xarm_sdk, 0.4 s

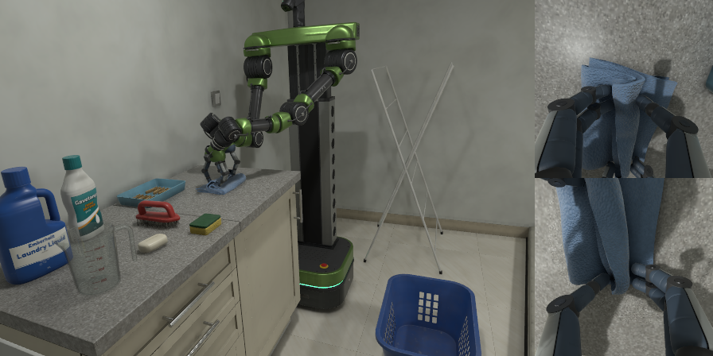R 559 -180 912, 18 9 -98, -3 -100 -10, 30, tips 0 -28 145, 12 19 146, -12 19 146. L 696 -159 911, 9 -5 -99, 3 -100 5, 32, tips 0 26 146, 12 -27 147, -12 -21 146. Camera 1941 679 1372, -86 -41 -30, -41 91 -7
right.set_servo_cartesian([558.5, -179.7, 911.6, -174.4, -10.3, -2.7])
right.set_gripper_position(202)
right.move_thumb(0.0, -28.4, 145.2)
right.move_index(11.5, 18.7, 146.5)
right.move_middle(-11.5, 18.7, 146.3)
left.set_servo_cartesian([696.5, -158.9, 911.2, 177.2, -5.2, 1.7])
left.set_gripper_position(217)
left.move_thumb(0.0, 25.5, 145.5)
left.move_index(11.5, -26.6, 146.7)
left.move_middle(-11.5, -20.9, 146.4)

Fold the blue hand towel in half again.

right.set_servo_cartesian([558.2, -188.0, 920.4, -174.4, -10.2, -2.7])
right.set_gripper_position(257)
right.move_thumb(0.0, -28.2, 145.3)
right.move_index(11.5, 27.0, 146.5)
right.move_middle(-11.5, 27.0, 146.3)
left.set_servo_cartesian([696.6, -166.5, 920.4, 177.2, -5.2, 1.7])
left.set_gripper_position(261)
left.move_thumb(0.0, 28.1, 145.6)
left.move_index(11.5, -24.7, 146.8)
left.move_middle(-11.5, -29.3, 147.0)
